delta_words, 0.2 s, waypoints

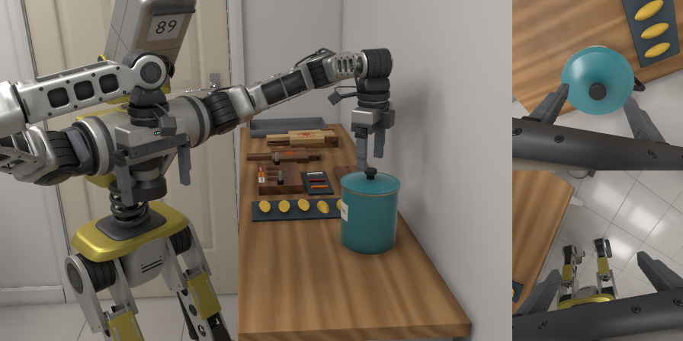R -186 351 838, 0 100 0, -72 0 -69, 110. L 240 395 1076, 0 100 0, 58 0 81, 81. Base. Camera 603, -1 36 93, 100 3 0

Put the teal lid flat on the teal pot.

R right 0 L left 13 up 34 away 8 tipaway 0 open 29 B500500500
